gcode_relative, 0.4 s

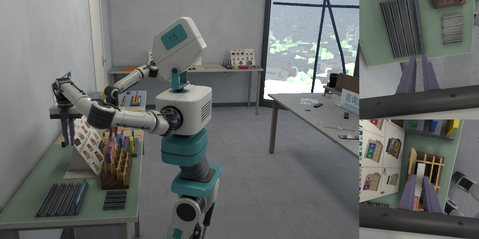R 480 -34 215, 11 -14 -98, -91 -42 -4, 15. L 451 370 322, 1 -1 -100, -91 -42 -1, 14. Base. Camera -471 1466 864, 33 -89 -31, -94 -34 0

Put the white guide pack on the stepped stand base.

T1 G91 G1 X0.1 Y0.2 Z-21.3 A0.2 B0.1 C-0.1 S0.0
